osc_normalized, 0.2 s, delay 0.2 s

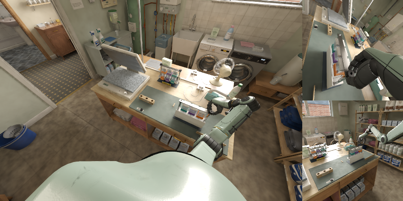R 731 -118 256, 0 1 -100, 61 79 0, 23, tips 19 33 149, 31 74 150, 8 74 150, -14 48 79. Base. Camera 95 40 944, 54 33 -78, 53 -85 0

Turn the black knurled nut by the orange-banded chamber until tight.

[-0.004, -0.001, 0.000, 0.010, 0.005, -0.476, 0.90, 0.004, 0.008, -0.001, 0.000, 0.000, 0.000, 0.005, -0.011, 0.002, 0.000, 0.000, -0.016, 0.000, 0.000, 0.000]
